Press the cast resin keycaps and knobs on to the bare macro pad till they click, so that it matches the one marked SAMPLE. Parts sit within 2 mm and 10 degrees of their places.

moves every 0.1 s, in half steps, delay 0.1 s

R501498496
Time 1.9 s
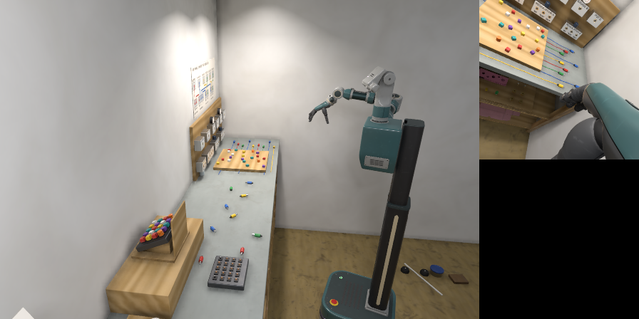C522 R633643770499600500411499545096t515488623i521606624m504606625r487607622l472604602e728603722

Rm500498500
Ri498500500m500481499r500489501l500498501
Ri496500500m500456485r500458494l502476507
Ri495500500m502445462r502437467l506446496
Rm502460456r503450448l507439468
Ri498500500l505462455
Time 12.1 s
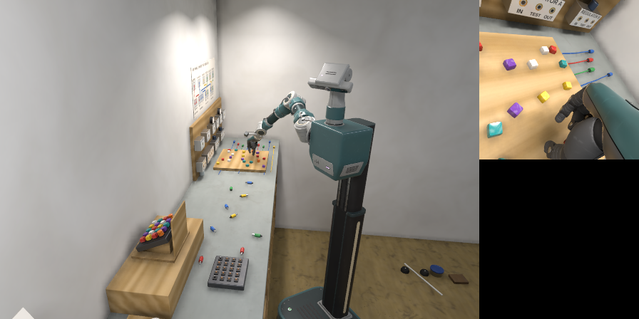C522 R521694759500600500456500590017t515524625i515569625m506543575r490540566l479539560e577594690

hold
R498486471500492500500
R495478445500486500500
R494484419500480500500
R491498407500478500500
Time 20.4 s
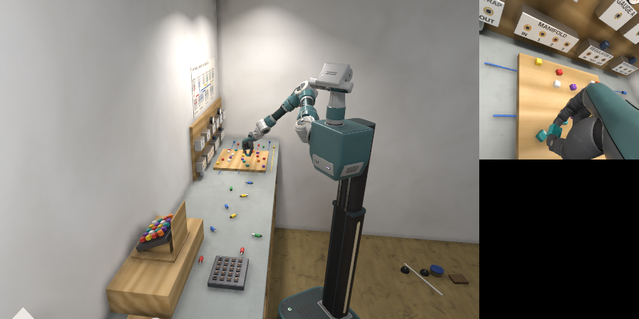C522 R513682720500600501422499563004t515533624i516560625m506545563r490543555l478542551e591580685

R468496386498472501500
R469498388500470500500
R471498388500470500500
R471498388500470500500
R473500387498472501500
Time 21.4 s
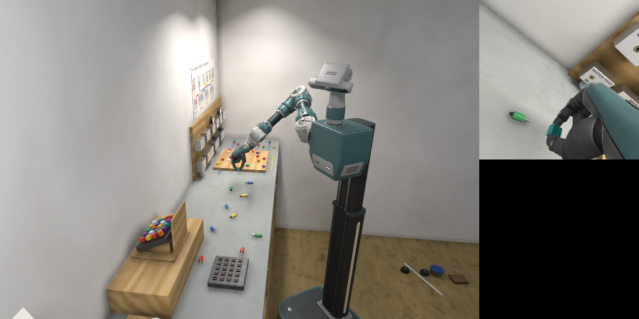C522 R497681662500600500401500515004t515533624i516560625m506545563r490543555l478542551e585586688

R477498388498472501500e441532506
R479498387498472501500
R479500387500472500500
R481500387500470500500
R481500387500470500500
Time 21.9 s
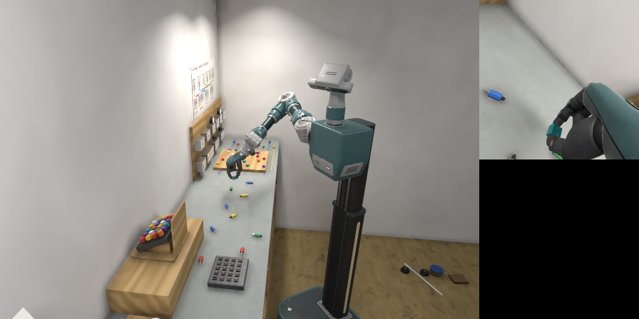C522 R491681633500600500401500489004t515533624i516560625m506545563r490543555l478542551e569595690

R484498388500472500500
R484498388500472500500t503517494
R485500388500472500500
R485500386500470500500
R485498386499470502500
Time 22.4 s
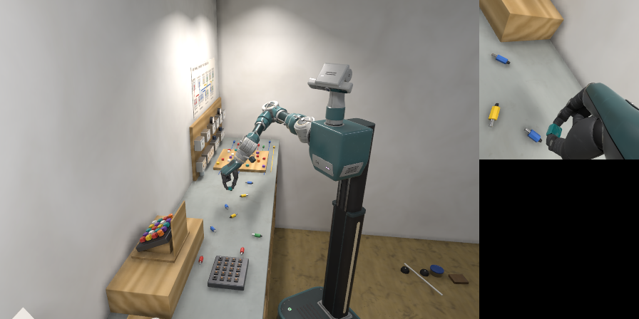C522 R486681604500600500407500464004t516533624i516560625m506545563r490543555l478542551e546606685

R487498387499472502500
R490498389500472500500
R492498388500472500500e422534437
R492498388500472500500e424526430
R491498386501470502500
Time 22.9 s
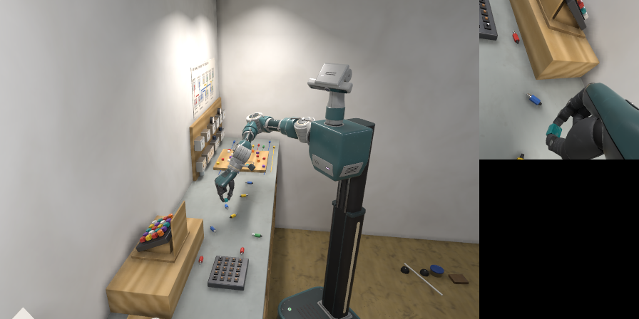C522 R482681574500600500419500441004t516533624i516560625m506545563r490543555l478542551e524618670

R492500388500470500500
R494500388498472501500
R494498388498472501500
R496498387499472502500
R496498387501472502500e457508404
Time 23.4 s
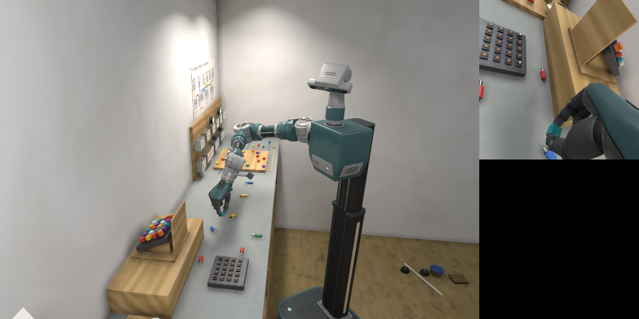C522 R479681545500600500438500422004t516533624i516560625m506545563r490543555l478542551e507624648

R496498387500470500500e462504401
R496498387498470501500e468502401
R498502388498472501500
R500502388499472502500
R500506388501472502500
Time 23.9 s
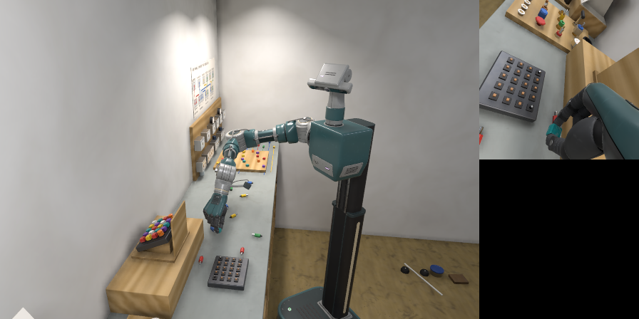C522 R478682515500600500460500408004t516533624i516560625m506545563r490543555l478542551e497626622

R501510390500472500500
R502516404498476501500
R502520425498480501500
R502520454498486501500
R502516477498492501500
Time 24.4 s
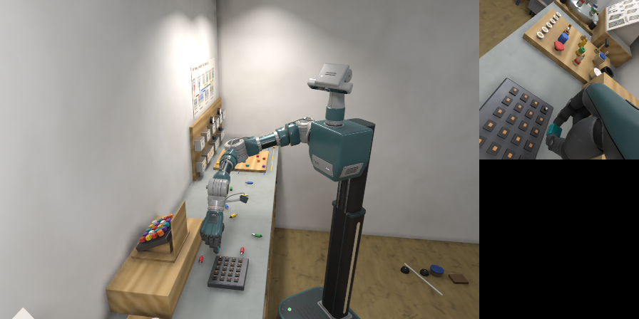C522 R477686491500600500481500402004t516533624i516560625m506545563r490543555l478542551e497629596

R504510493t501517494i503484494
hold
R504500499501500502500
hold
R504504499
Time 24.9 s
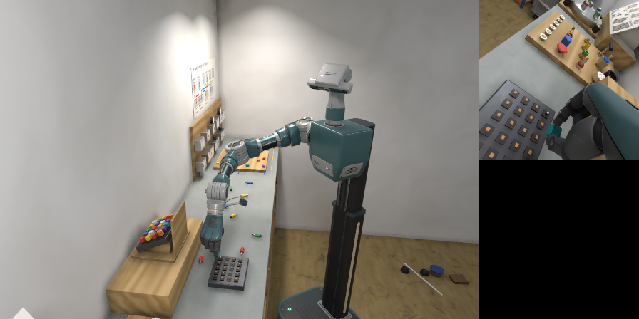C522 R477687489500600500484500401004t516533624i516560625m506545563r490543555l478542551e498630593

R505524496e504506493
R507544496500502500500
R505546496
R504536499
R502518499
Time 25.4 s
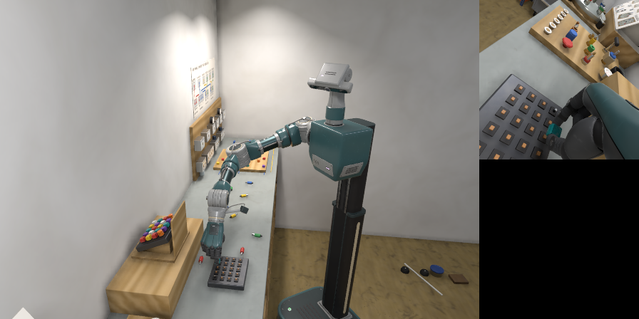C522 R478696489500600500483500402004t516533624i516560625m506545563r490543555l478542551e499633591

hold
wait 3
R504500499
R506500500
R507498502
hold
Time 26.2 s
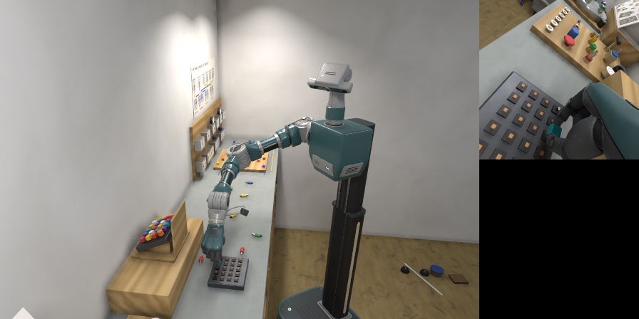C522 R478697489500600500483500402004t516533624i516560625m506545563r490543555l478542551e500635591

hold
hold
R502508499
R500514500
R501514502502498499500
R502508499
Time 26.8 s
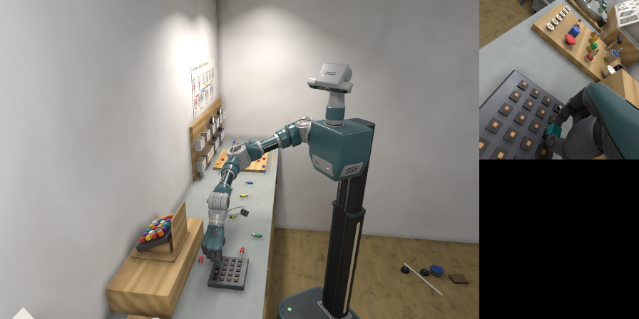C522 R478699489500600500483500402004t516533624i516560625m506545563r490543555l478542551e500635591

R504506499500500500500
R504508499
R502510499
R502510499
R504506499
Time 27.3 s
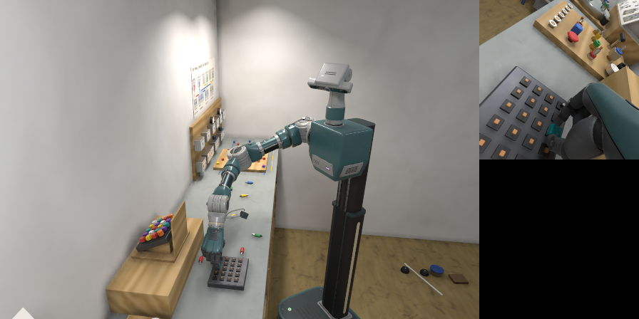C522 R478701489500600500483500401004t516533624i516560625m506545563r490543555l478542551e500637591

hold
R502500499
R502494499
hold
hold
Rt501513496i501488496
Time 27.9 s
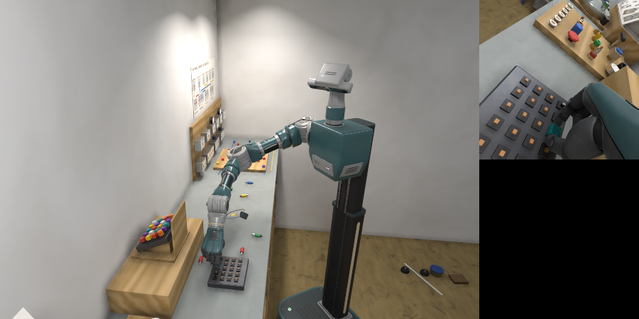C522 R478701489500600501483501401004t516533624i516560625m506545563r490543555l478542551e501637591

Rt500504499i500496499
R504496499t500499500i500501500
Rt500499500
Rt500499500i500502500
Rt500498500i500502500
Rt500498500i500502500
hold
Rt500499500i500502500m500499505r500498504l500498504
